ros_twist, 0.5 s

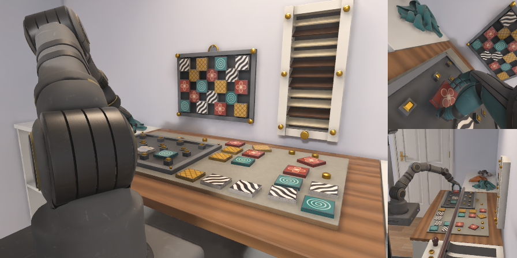R 476 412 65, 1 0 -100, 100 0 1, 51, tips 13 7 105, 18 70 105, 3 71 105. Base. Camera -114 -268 270, 82 53 -21, 54 -84 -1

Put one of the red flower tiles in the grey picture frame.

twist: {linear: {x: 0.000, y: 0.000, z: -0.050}, angular: {x: 0.00, y: 0.00, z: 0.00}}
gripper: {position: 0.036}
thumb: {thumb_x: 0.000, thumb_y: 0.000, thumb_z: 0.000}
index: {index_x: 0.000, index_y: 0.000, index_z: 0.000}
middle: {middle_x: 0.000, middle_y: 0.000, middle_z: 0.000}
cmd_vel: {linear: {x: 0.000, y: 0.000}, angular: {z: 0.000}}
